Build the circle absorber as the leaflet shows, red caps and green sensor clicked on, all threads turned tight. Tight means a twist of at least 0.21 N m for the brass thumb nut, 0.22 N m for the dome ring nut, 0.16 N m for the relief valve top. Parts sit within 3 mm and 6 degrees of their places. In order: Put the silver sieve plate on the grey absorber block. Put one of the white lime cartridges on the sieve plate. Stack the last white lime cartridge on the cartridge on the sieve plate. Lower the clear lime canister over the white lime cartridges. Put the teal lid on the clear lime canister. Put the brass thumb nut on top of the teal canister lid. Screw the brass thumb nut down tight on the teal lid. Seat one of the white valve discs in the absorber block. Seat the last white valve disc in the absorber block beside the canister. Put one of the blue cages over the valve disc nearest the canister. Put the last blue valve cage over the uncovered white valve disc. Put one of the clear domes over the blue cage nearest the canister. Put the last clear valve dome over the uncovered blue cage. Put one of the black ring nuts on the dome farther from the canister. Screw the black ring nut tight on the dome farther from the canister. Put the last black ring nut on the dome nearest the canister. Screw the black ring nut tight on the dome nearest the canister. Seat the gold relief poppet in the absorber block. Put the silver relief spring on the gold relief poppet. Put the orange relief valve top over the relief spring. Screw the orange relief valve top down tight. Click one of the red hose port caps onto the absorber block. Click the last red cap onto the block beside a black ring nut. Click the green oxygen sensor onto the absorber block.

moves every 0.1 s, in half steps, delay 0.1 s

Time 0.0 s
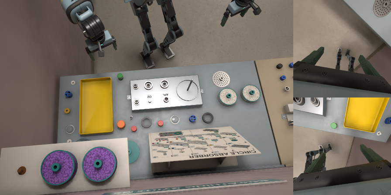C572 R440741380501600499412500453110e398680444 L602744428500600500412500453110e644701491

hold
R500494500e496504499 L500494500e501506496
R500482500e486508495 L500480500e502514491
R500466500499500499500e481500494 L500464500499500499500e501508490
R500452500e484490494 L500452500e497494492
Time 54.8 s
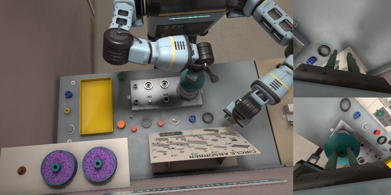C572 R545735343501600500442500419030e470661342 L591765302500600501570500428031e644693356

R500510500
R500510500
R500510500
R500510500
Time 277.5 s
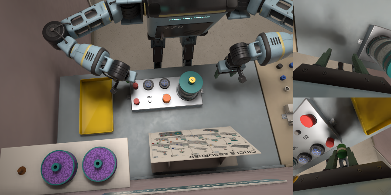C572 R471757352507597525404500527028e399702379 L586754355500600500401500488066e661687371

R577484429499500499500
R576486431
R569496435
R559510446
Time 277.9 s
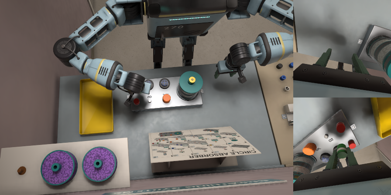C572 R487754337507597525404500527028e412702360 L586755355500600501401500488066e661687371

R545530459
R530544473
R514542488
R503532497
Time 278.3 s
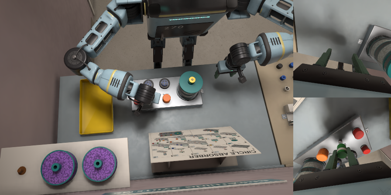C572 R496761329507597525404500527028e423705350 L586755355500600501401500489066e661687371

R500518500
R500508500
hold
hold
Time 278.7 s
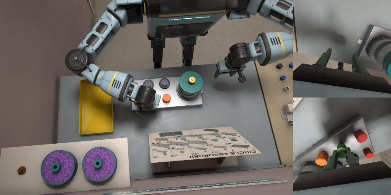C572 R496764328508597524404501527028e423707350 L586755355500600501401500489066e661687371

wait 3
R500502500
R499506501501500501500
R499510501
R500510500
R500510500
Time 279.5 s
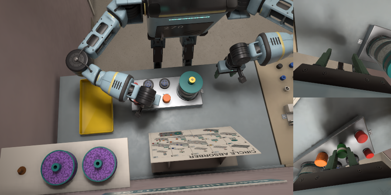C572 R496766328507597525404500527028e424708350 L586755355500600501401500488066e661687371

R501510501
R500512500
R500512500
R500512500
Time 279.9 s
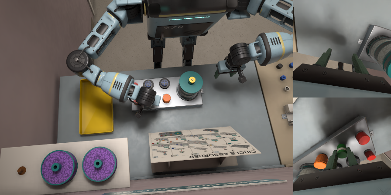C572 R496768328507597525404500527028e424709350 L586755355500600501401500488066e661687371

R500510500e500498500
R499510501e500496500
R499514501
R499518501
